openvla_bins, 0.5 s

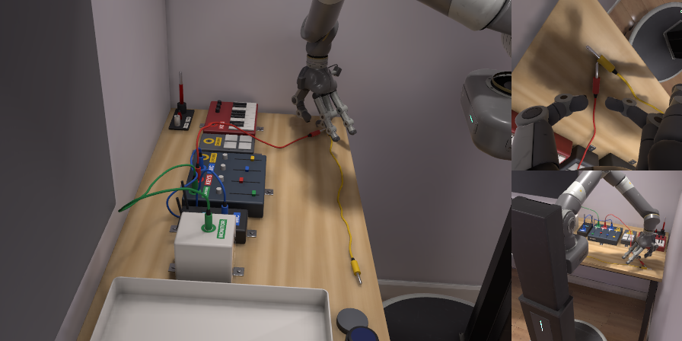R 168 -140 1576, -1 87 50, 63 39 -67, 27, tips 0 -26 158, 30 124 157, 0 24 160, -30 119 162. Base. Camera 1564, 4 -84 -54

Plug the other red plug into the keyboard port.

128 145 140 128 130 129 44 128 128 128 128 128 128 128 128 128 128 128 128 128 128 128
